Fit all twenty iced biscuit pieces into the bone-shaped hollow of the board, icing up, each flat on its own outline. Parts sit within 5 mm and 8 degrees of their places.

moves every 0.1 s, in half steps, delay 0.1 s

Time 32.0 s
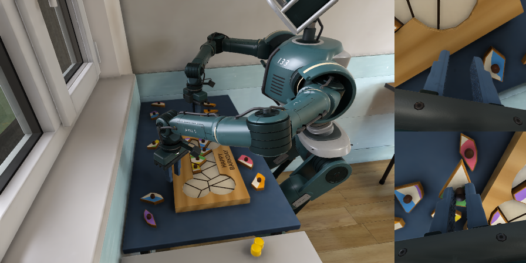C533 R496644497500600499571499429014e522579570 L475646406494600505441500420028e536572359

R530500370500444500500e457498392 L458500431501444504500
R530500370498444501500e466500387 L458500429501444504500
R530502372498444501500e476502384 L458504431501446502500
R529498374500446500500 L459522433501448502500
R529500381500448500500 L461542439499450504500e483516513
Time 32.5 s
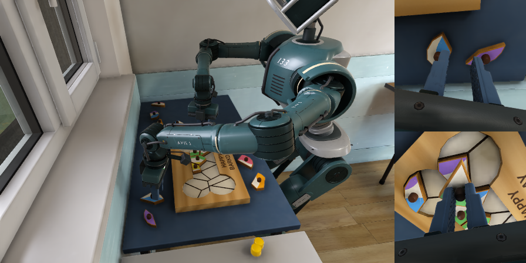C533 R505644463500600500596499473014e512579541 L464647388491600502487501401028e537574358

R522516406498460501500 L469546451499460504500
R515528439498474501500 L480536468499474502500
R506524471498488501500 L491520484
R502510491500496500500 L496508495498496501500
hold
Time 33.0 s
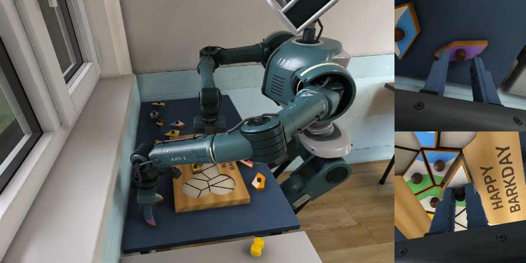C533 R509648445500600499600500499014e512582520 L458655378489599499512501401028e534578361

hold
hold
hold
R501514502 L500508500502502499500
R501530502 L498518501
R500536500 L498522501
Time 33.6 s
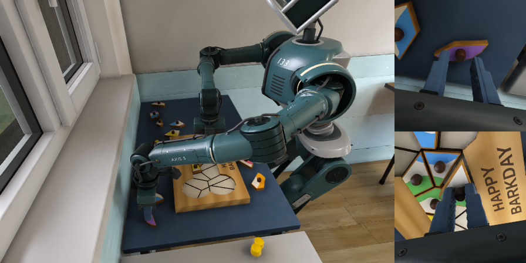C533 R509650446500600500600500499014e512583520 L458656378489599500512501401028e534578361

R501530498 L498518501500500500483
R502522499 L500510500
R500514500500500500510 L500506500
R498506501500500500508
R500504500
